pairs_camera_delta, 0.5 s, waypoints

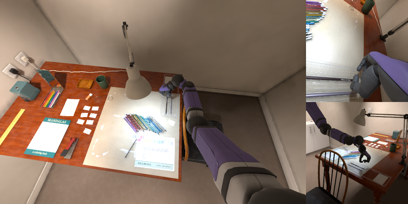R 101 -48 921, 24 56 79, -80 -36 49, 1, tips 18 33 104, 18 62 105, 6 36 87, -9 31 78, -18 32 70. Base. Camera 842, 0 -46 -89

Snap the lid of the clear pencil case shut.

position x=-13 y=-64 z=+23 rotation rx=+4.8 ry=+10.8 rz=+32.2 grip=-1 thumb thumb_x=+0 thumb_y=+0 thumb_z=-1 index index_x=+0 index_y=+0 index_z=+0 middle middle_x=+0 middle_y=+0 middle_z=+0 ring ring_x=+0 ring_y=-1 ring_z=-1 little little_x=+1 little_y=+0 little_z=+0 | base forward=+0 left=+0 turn_left=+0.0
